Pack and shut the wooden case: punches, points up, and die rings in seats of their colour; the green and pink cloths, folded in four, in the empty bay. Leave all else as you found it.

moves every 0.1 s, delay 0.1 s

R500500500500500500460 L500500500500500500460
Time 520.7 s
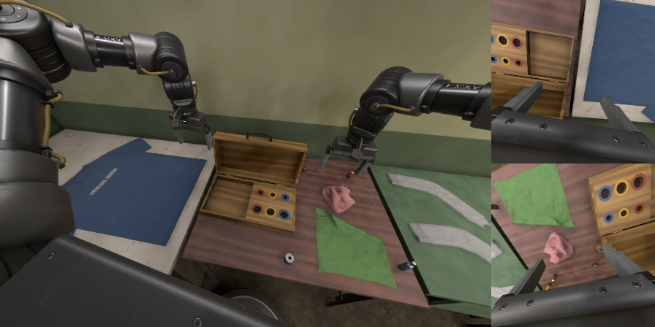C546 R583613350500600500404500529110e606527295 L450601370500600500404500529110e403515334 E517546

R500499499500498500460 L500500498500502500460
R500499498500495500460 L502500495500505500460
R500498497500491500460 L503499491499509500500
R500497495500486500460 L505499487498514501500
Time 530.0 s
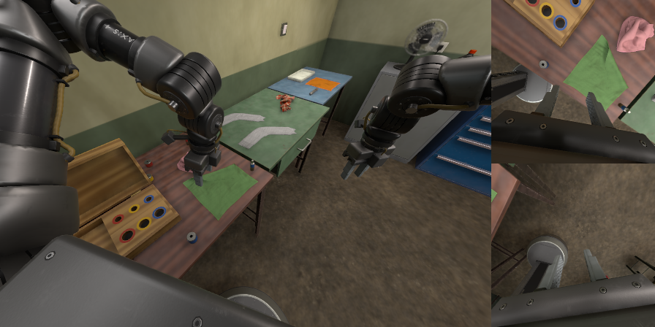C546 R583603336500600500597500523040e611510288 L465601332483598506529499596052e424503336 E517546

B545500500
B554500500
B560500500
B565500500
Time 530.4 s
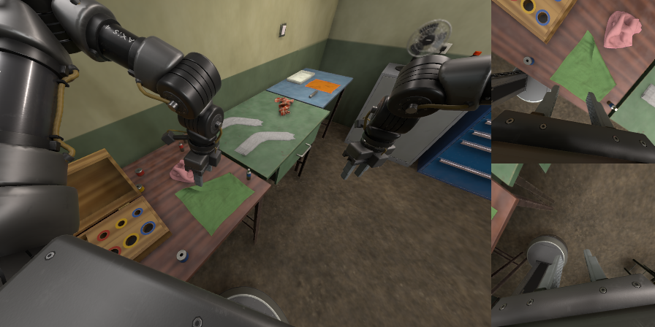C546 R582604335500600500597500523040e611510288 L465601332483598505529500596052e424503336 E517546

B569500499
B567500499
B565500499
B561500499
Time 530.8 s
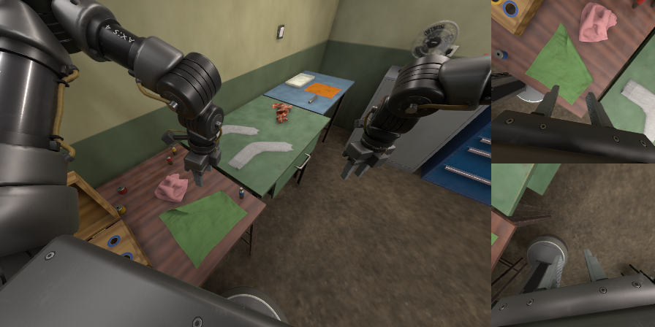C546 R582604335500600500597500523040e611510287 L465601332483598505529500596052e424503335 E517546

B555500499
B545500499
B536500500
B524500500
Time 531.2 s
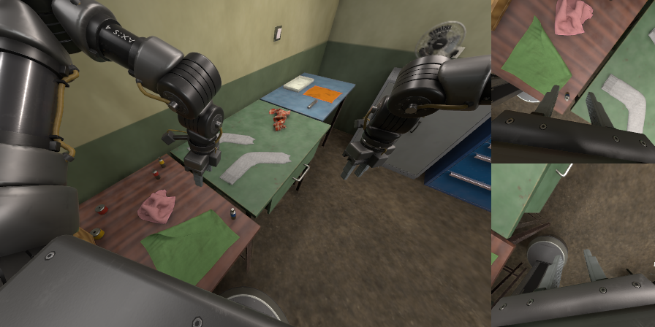C546 R582604335500600499597500523040e610510285 L465601331483598505529500596052e423503333 E517546

L499498497 B513500500
B503500502
R499498496 B499500508
B499500517
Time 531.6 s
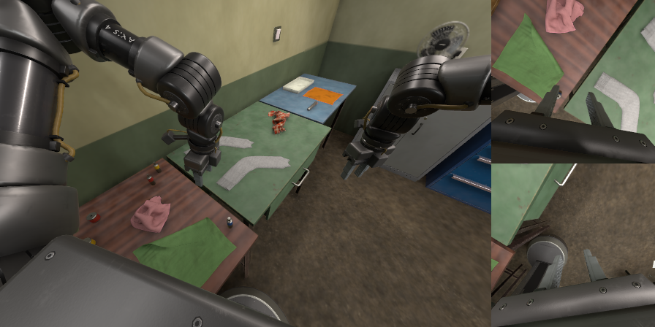C546 R582604335500600500597500523040e610510285 L465601332483598505529500596052e422503332 E517546

B500500527
R499501503 L499501502 B500500535
L498501502 B500500543
B500500550
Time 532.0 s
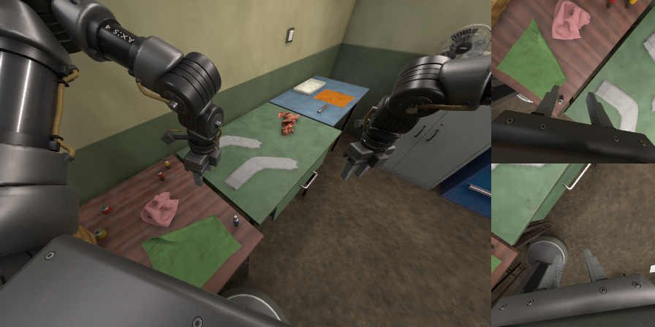C546 R582604335500600500597500523040e609510286 L465601332483598505529500596052e421503331 E517546

R498499499 B500500557
B500500562
B500500568
B500500574
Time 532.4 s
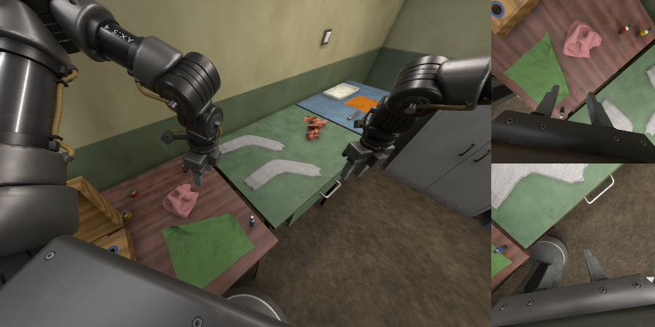C546 R582604336500600500597500523040e608510288 L465601332483598505529500596052e420503331 E517546

R499499500 L499500500 B500500578
B500500581
B500500584
B500500585
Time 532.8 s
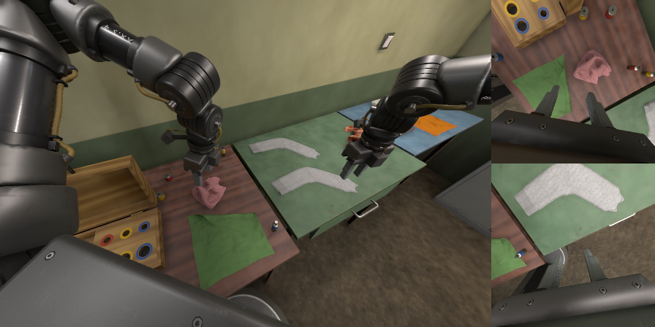C546 R582604335500600500597500523040e608510288 L464601332483598505529500596052e419503330 E517546

R500500500 L500500499 B500500586
B500500587
B500500586
B500500583
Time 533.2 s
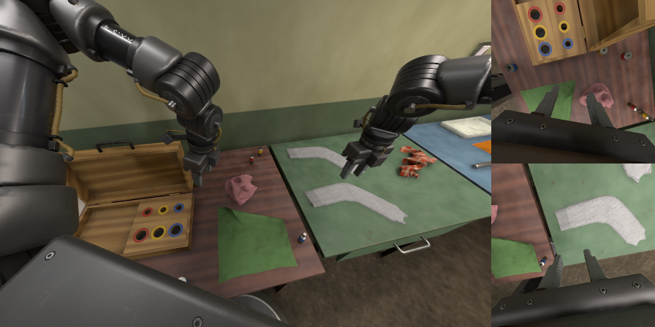C546 R582604336500600500597500523040e608510288 L464601332483598505529500596052e419503330 E517546

B500500581
B500500578
B500500574
B500500568
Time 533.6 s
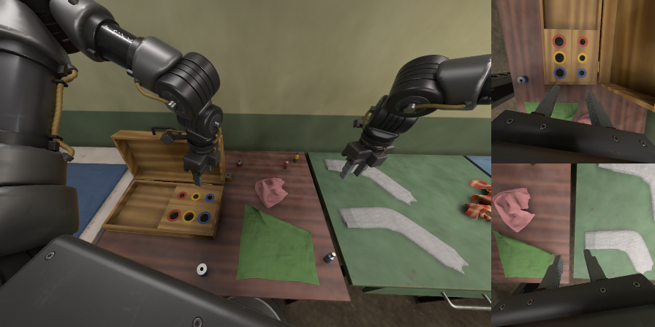C546 R582604336500600500597500523040e610510285 L464601332483598505529500596052e423503332 E517546

B500500563
R501500499 B500500557
B500500549
B500500542
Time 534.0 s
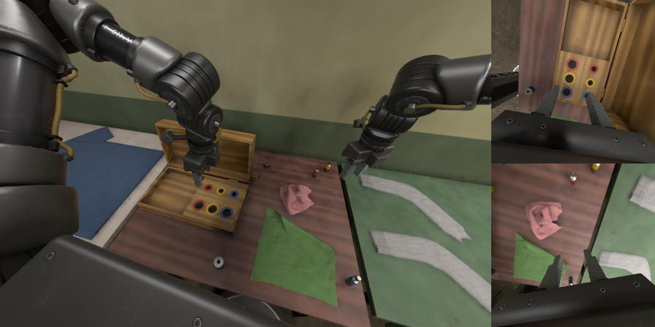C546 R582604336500600500597500523040e609510287 L465601332483598505529500596052e421503331 E517546

R501500499 B500500535
R501500499 L501500500 B500500526
L502500500 B500500518
R502500499 B500500509
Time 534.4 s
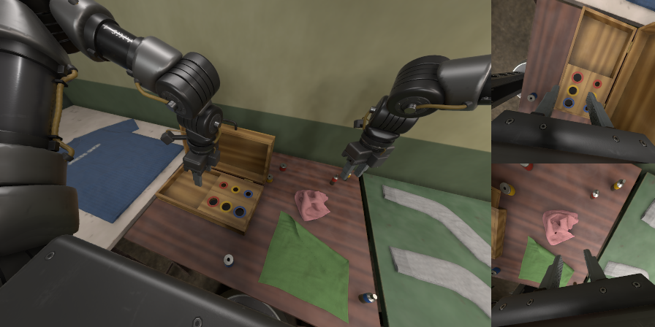C546 R582604335500600500597500523040e610510285 L465601332483598505529500596052e423503332 E517546

hold
hold
hold
hold
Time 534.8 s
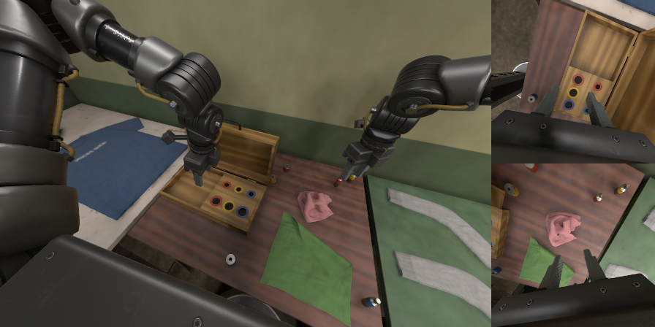C546 R582604335500600500597500523040e610510285 L465601332483598505529500596052e423503333 E517546

hold
E490499
E468498
E443496
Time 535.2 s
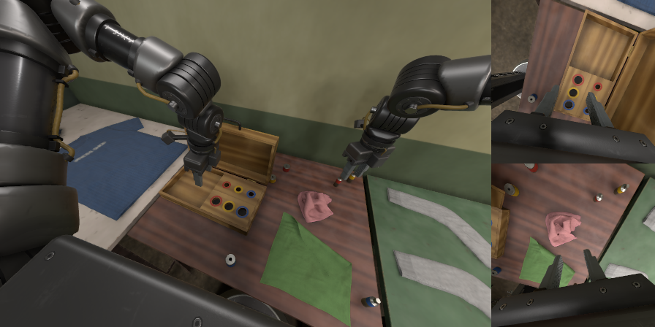C546 R581604337500600500597500524040e610510287 L463601331483598505528500596052e421503331 E516546

E432496
E443496
hold
hold
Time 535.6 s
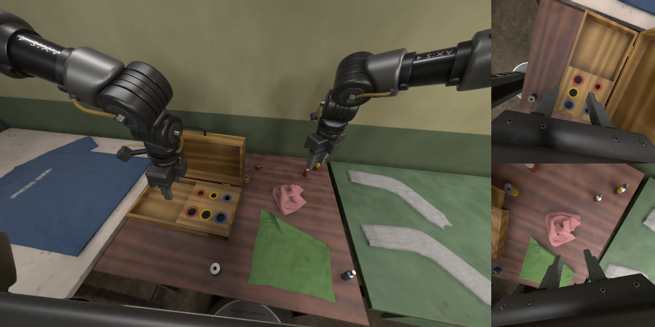C545 R552604354500600500588500548040e592510312 L439602319482598500503500600052e399503309 E502545

hold
hold
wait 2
R500500500 L501501499
R502503504502500501500 L504505496500499501500
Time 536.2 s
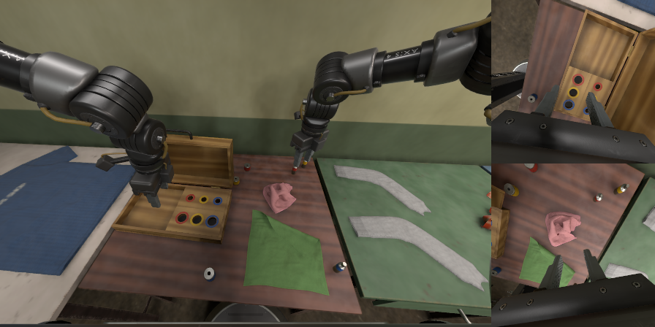C545 R548604355500600500586500550040e589510315 L436602317482598500500500600052e396503306 E500545

R504506509505500503500 L509511491500498501500
R508511517509500505500 L517519485500497502500
R511515523512500507500e530520498 L523526479500496503500
R513518528515500509500e537529498 L528532474500495504500
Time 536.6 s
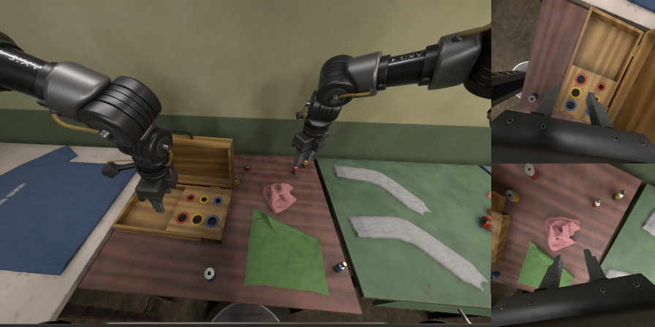C545 R550607360496600508586500550040e597515315 L441607313481598499497500600052e406507312 E500545

R513518529516500510500 L529534473500494504500
R513518529516500509500 L530534473499494503500
R512517529517500509500 L529534472499494503500
R511517529517500509500 L528534471499494503500
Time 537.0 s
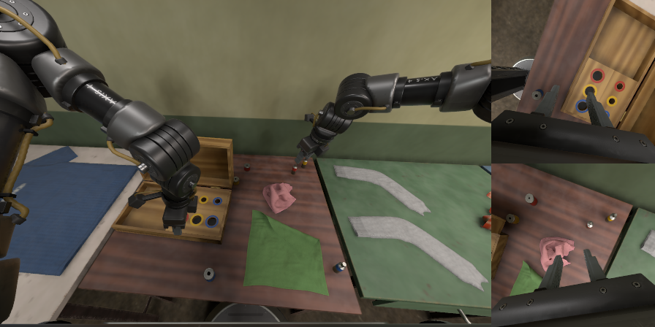C545 R554615371483594529586500550040e609526313 L452621302475597497489500599052e427518322 E500545

R512517529516500510500 L529535471500494504500e562534511
R513516528515500509500 L530535471499495504500e560536506
R512514525515500508500 L530534472499495504500e556537502
R508510519512500506500 L527532474499495503500e547537499
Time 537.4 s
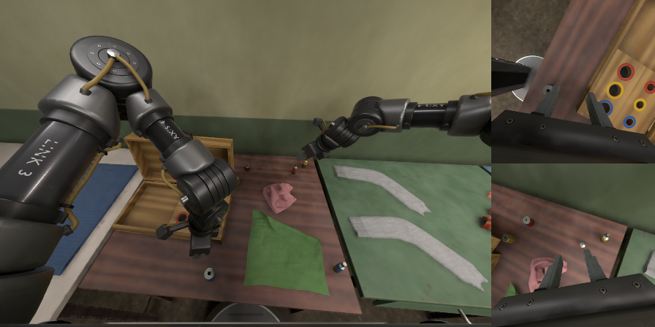C545 R559621383472583548586500550040e619538310 L464635291470595494481500598052e451532325 E500545

R505507513508500505500 L523529476500495502500e541534496
L517522482500496502500
L512515487500497501500e517522498
R499500500 L507508494e505517500
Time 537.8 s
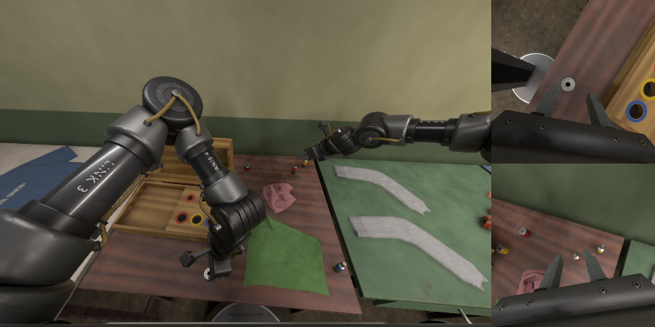C545 R561624388468577555586500550040e622542308 L473645282467594492475500597052e464543324 E500545

Le499509501
hold
L499499500
hold
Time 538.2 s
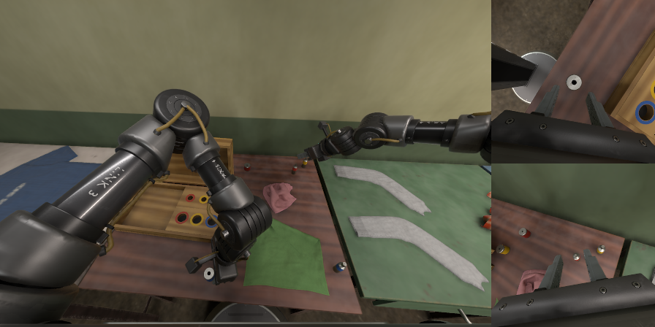C545 R561624388468577555586500550040e622542308 L474646281467594491474500597052e464545324 E500545

hold
L496503499
L491506497
L487511496
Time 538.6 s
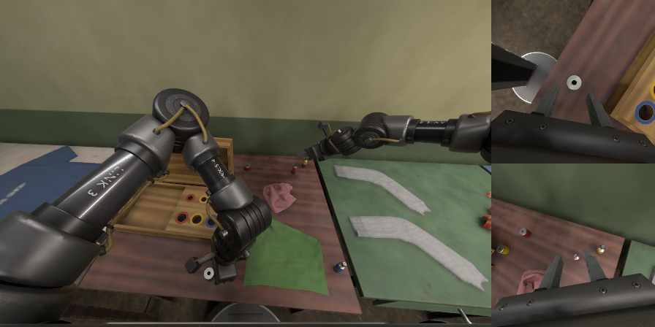C545 R561624388468577555586500550040e622542309 L473647281467594492474500597052e463547324 E500545

L486514496
L490514497
L495511498
L499506500
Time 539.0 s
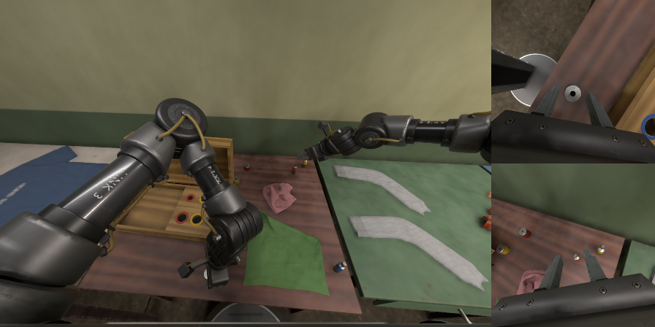C545 R561624388468577555586500550040e622542308 L469652280467594491474500597052e462552325 E500545

hold
hold
L500500499500500500476
hold
hold
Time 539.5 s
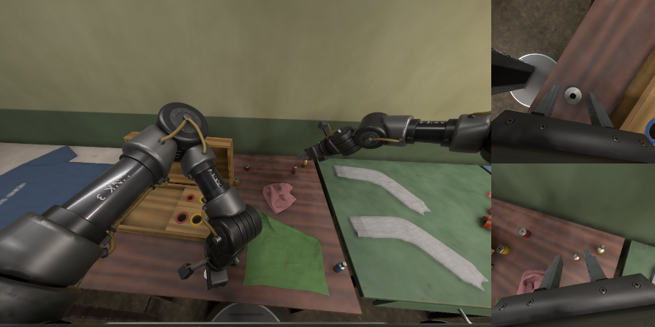C545 R561624388468577555586500550040e622542308 L468653280467594491474500597052e462553325 E500545

L500500500
hold
hold
L500500500500500500494
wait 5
L500491500
L500482503
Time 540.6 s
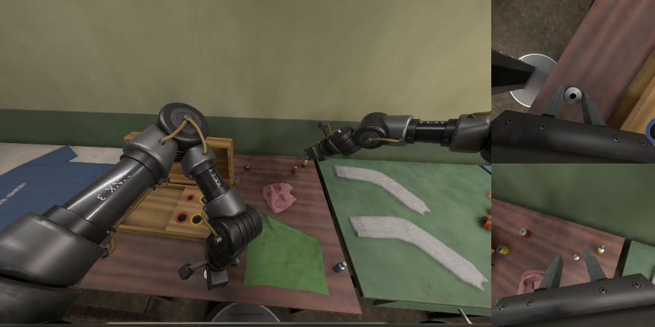C545 R561624388468577555586500550040e622542309 L469653280467594491474500597033e462552325 E500545

L499473513
L497470526
L496476541e470466503
L495485551e468473503
